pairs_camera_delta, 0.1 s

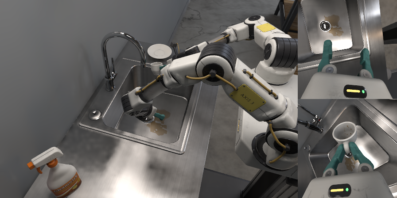R 75 -159 1195, -64 20 74, 66 -34 66, 7. L 18 52 962, 39 19 90, 77 48 -43, 72. Camera 903, 0 -67 -75

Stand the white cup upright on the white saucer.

R: position x=+7 y=-44 z=+45 rotation rx=+8.9 ry=+3.7 rz=+4.8 grip=-7 | L: position x=+0 y=+0 z=+0
